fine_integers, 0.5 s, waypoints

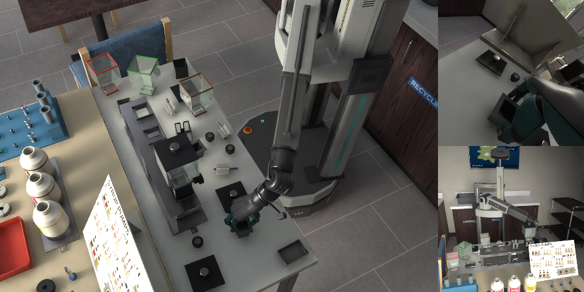R 400 658 59, 0 1 -100, 100 9 0, 56, tips 15 13 122, 23 85 123, 6 83 123, -9 31 78, -18 32 70. Base. Camera 566 1255 1322, -9 -59 -80, -99 16 -1
40006,65783,5903,-21185,-23176,-89,5637,1543,1270,12201,2348,8533,12339,619,8282,12274,-875,3114,7804,-1837,3175,7021,0,0,0

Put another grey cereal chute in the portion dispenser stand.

40061,65713,5928,-20999,-23324,-30,3703,1940,5785,10593,2146,6311,12244,520,5765,11581,-871,3025,7383,-1697,3119,6575,0,0,0
